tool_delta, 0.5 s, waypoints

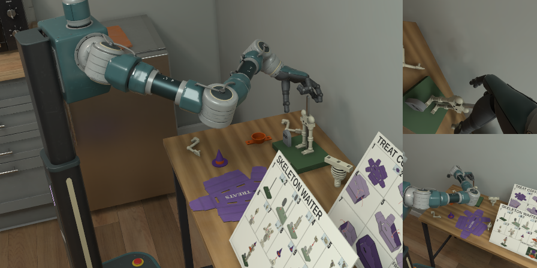R 253 904 1649, 25 84 -49, 91 -3 41, 96, tips 15 -12 123, 23 106 124, 6 106 126, -10 40 68, -21 39 63. Base. Camera 1903, -4 51 86, 100 8 0

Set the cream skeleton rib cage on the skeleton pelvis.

R447498508513517534500t500500500i500499500m500500500r500500500l500501497 B500500500
